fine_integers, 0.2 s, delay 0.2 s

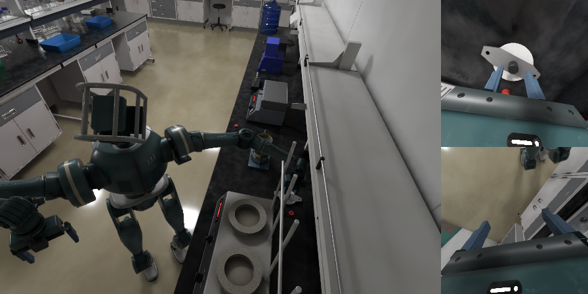R 273 -314 343, 0 0 -100, 0 100 0, 110. L 391 684 55, 1 0 -100, 56 83 1, 45. Base. Camera 784 -65 1070, -60 41 -69, 54 84 4
27349,-31433,34270,14,31410,5,11000,39068,68353,5544,9245,29961,63,4538,0,0,0

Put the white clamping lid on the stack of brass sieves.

27363,-31416,34268,14,31412,2,11000,39007,68163,3021,9255,29969,44,4538,-5,9,0
